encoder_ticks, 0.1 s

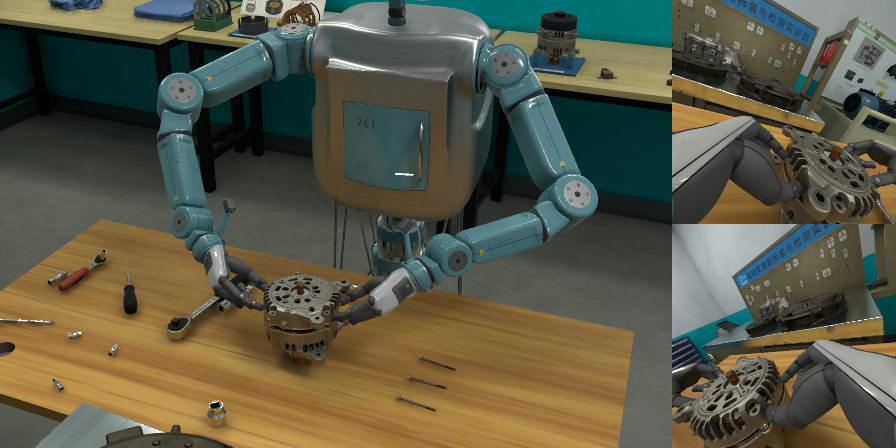R joints 89 35 -125 75 55 24 103, 584 -88 122, -11 89 -45, 99 12 -1, 22, tips 12 22 124, 14 74 126, 6 44 74. L joints 42 38 -57 94 39 -18 85, 564 64 122, 12 -89 -45, -99 -15 2, 21, tips 12 -22 124, 14 -74 126, 6 -43 74. Torso joints 289. Base. Camera 1671 512 958, -81 -33 -48, -38 93 -1
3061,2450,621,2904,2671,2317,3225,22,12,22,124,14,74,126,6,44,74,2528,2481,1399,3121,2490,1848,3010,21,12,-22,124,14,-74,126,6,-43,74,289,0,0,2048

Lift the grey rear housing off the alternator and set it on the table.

3055,2439,644,2918,2680,2312,3211,7,25,31,123,19,67,126,6,44,74,2528,2455,1405,3123,2477,1849,3011,6,23,-26,124,19,-69,125,6,-43,74,289,0,0,2048
